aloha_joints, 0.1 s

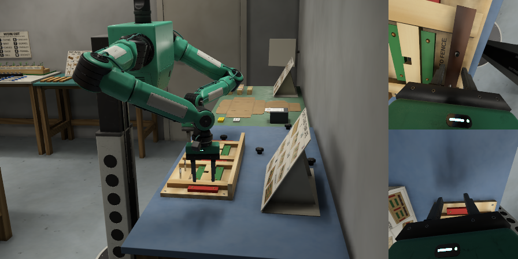R joints 73 90 -103 114 -104 63 -69, 390 -520 115, 1 -1 -100, -99 -12 -1, 52. L joints 58 16 -109 124 49 -87 24, 264 -1 53, 0 0 -100, -100 0 0, 42. Torso joints 798. Base. Camera 616 -1826 681, -18 94 -29, 98 18 -3
[1.018, 0.281, -1.899, 2.161, 0.859, -1.510, 0.423, 0.38, 1.268, 1.572, -1.792, 1.994, -1.817, 1.093, -1.209, 0.47, 0.798, 0.000, 0.000, 0.000]

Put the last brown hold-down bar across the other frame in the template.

[1.023, 0.282, -1.894, 2.166, 0.866, -1.514, 0.423, 0.38, 1.267, 1.572, -1.792, 1.994, -1.817, 1.093, -1.209, 0.47, 0.798, 0.000, 0.000, 0.000]
